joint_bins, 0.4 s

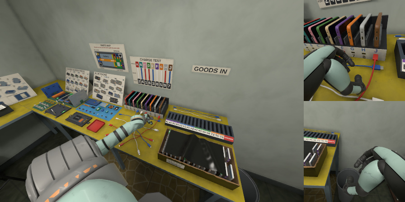R joints -6 51 12 129 91 -77 59, 377 -289 1015, 2 57 -82, 100 -4 0, 14, tips 14 21 91, 14 58 91, 6 37 62. L joints -5 38 3 105 27 -61 103, 450 445 869, 51 -28 -81, -50 -87 -2, 13, tips 14 -21 90, 14 -58 91, 5 -36 62. Torso joints 318. Base. Head 44 35. Camera 84 61 1462, 56 57 -60, 69 -72 -4

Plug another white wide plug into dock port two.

128 128 128 128 128 128 128 43 128 128 128 128 128 128 128 128 128 113 176 109 115 180 196 66 42 128 128 128 128 128 128 128 128 128 128 128 128 128 128 128
